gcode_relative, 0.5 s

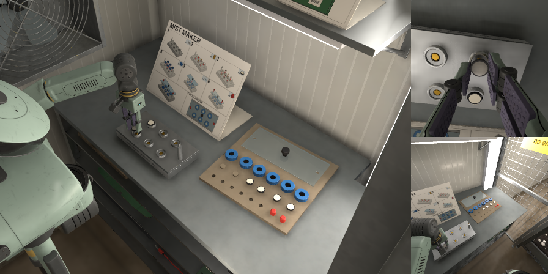R 581 191 86, 0 0 -100, -12 99 0, 23. Camera 33 -721 1074, 49 50 -71, 71 -70 0

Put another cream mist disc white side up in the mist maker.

G91 G1 X0.4 Y0.3 Z-7.4 A0.0 B0.0 C0.0 S16.9
